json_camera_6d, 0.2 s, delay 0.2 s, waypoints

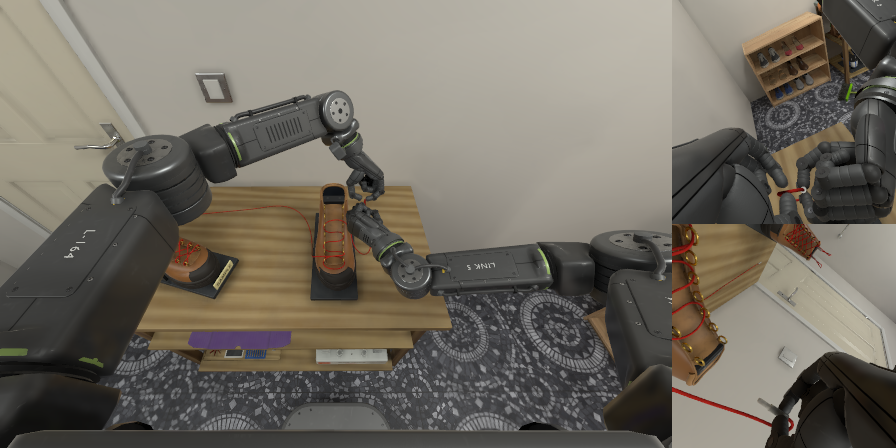R 66 -38 578, 15 -71 68, -99 -16 5, 0, tips 15 31 91, 16 45 91, 6 37 55, -8 34 50, -18 34 44. L 62 -52 566, -13 83 55, -98 -1 -22, 1, tips 14 -29 90, 15 -49 91, 5 -36 58, -8 -34 52, -18 -34 47. Base. Head 0 50. Camera 714, 0 -64 -77
{"right": {"position": [0.066, -0.038, 0.578], "rotation": [-0.079, 0.681, 0.728, -0.985, -0.164, 0.047], "gripper": 0.000, "thumb": [0.015, 0.031, 0.091], "index": [0.016, 0.045, 0.091], "middle": [0.006, 0.037, 0.055], "ring": [-0.008, 0.034, 0.050], "little": [-0.018, 0.034, 0.044]}, "left": {"position": [0.062, -0.052, 0.566], "rotation": [0.172, 0.565, -0.807, -0.976, -0.013, -0.217], "gripper": 0.001, "thumb": [0.014, -0.029, 0.090], "index": [0.015, -0.049, 0.091], "middle": [0.005, -0.036, 0.058], "ring": [-0.008, -0.034, 0.052], "little": [-0.018, -0.034, 0.047]}, "base": [0.000, 0.000, 0.000], "head": [0.001, 0.874]}

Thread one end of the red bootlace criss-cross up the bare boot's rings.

{"right": {"position": [0.066, -0.038, 0.578], "rotation": [-0.079, 0.681, 0.728, -0.985, -0.164, 0.047], "gripper": 0.000, "thumb": [0.015, 0.035, 0.089], "index": [0.016, 0.041, 0.089], "middle": [0.006, 0.038, 0.054], "ring": [-0.008, 0.034, 0.049], "little": [-0.018, 0.034, 0.044]}, "left": {"position": [0.062, -0.052, 0.566], "rotation": [0.175, 0.562, -0.808, -0.976, -0.011, -0.218], "gripper": 0.006, "thumb": [0.015, -0.026, 0.091], "index": [0.015, -0.053, 0.092], "middle": [0.005, -0.036, 0.062], "ring": [-0.008, -0.034, 0.054], "little": [-0.018, -0.034, 0.047]}, "base": [0.000, 0.000, 0.000], "head": [-0.001, 0.873]}
